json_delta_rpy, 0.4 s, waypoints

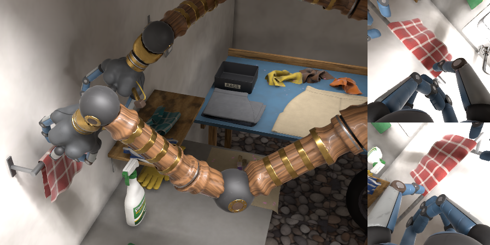R 862 277 1484, 62 21 -76, 77 0 63, 40, tips 0 -27 175, -26 0 110, 0 32 179, 17 0 141. L 863 460 1482, 61 -27 -74, -77 0 -64, 40, tips 0 28 175, -27 0 110, 0 -32 179, 14 0 140. Base. Camera 279 1205 2206, 27 -76 -59, -95 -32 -1

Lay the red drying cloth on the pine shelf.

{"right": {"position": {"x": 11.8, "y": 11.1, "z": 1.7}, "rotation": {"roll": -0.2, "pitch": -0.5, "yaw": 0.0}, "grip": 0.21, "thumb": {"thumb_x": 0.0, "thumb_y": -0.8, "thumb_z": 0.9}, "index": {"index_x": 0.5, "index_y": 0.0, "index_z": 3.2}, "middle": {"middle_x": 0.0, "middle_y": 0.6, "middle_z": 0.1}, "ring": {"ring_x": 7.2, "ring_y": 0.0, "ring_z": -10.4}}, "left": {"position": {"x": 11.2, "y": 10.9, "z": 1.7}, "rotation": {"roll": 0.2, "pitch": -0.3, "yaw": 0.3}, "grip": 0.21, "thumb": {"thumb_x": 0.0, "thumb_y": 0.1, "thumb_z": 0.0}, "index": {"index_x": 0.6, "index_y": 0.0, "index_z": 4.0}, "middle": {"middle_x": 0.0, "middle_y": -0.2, "middle_z": -0.2}, "ring": {"ring_x": 6.3, "ring_y": 0.0, "ring_z": -10.8}}}
